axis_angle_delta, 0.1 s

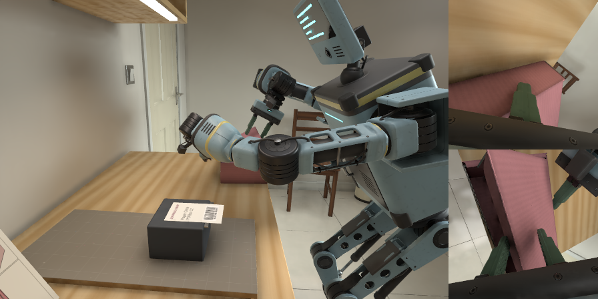R 432 -64 991, 45 3 -89, 89 4 45, 46. L 567 -43 915, -31 -69 -66, 12 -71 69, 0. Base. Camera 503 926 1228, 4 -96 -29, -100 -4 1

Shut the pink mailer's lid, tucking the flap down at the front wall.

right position: -0.1 0.0 -1.2; rotation: 0.07 -1.00 0.00 6.5; gripper: 4.5
left position: -0.2 -0.1 -0.1; rotation: -0.02 0.64 -0.76 0.4
